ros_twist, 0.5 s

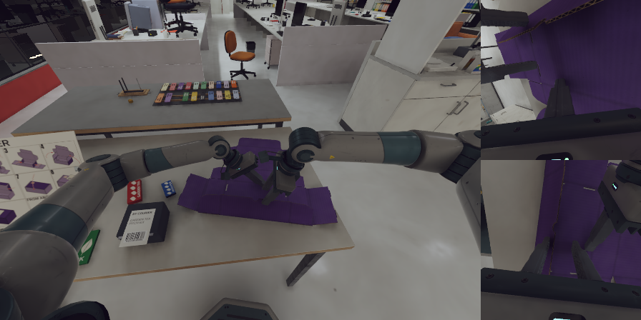R 505 -36 852, 6 27 -96, 100 0 7, 48. L 593 -33 796, 1 -68 -73, 1 73 -68, 0. Base. Head 7 44. Camera 134 10 1383, 71 9 -70, 12 -99 0

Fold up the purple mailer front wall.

right_twist: {linear: {x: -0.010, y: 0.000, z: 0.013}, angular: {x: 0.03, y: -0.01, z: -0.01}}
right_gripper: {position: 0.048}
left_twist: {linear: {x: 0.000, y: 0.000, z: 0.000}, angular: {x: 0.00, y: 0.00, z: 0.00}}
left_gripper: {position: 0.000}
cmd_vel: {linear: {x: -0.001, y: 0.000}, angular: {z: 0.000}}
head: {pan: 0.00, tilt: 0.00}
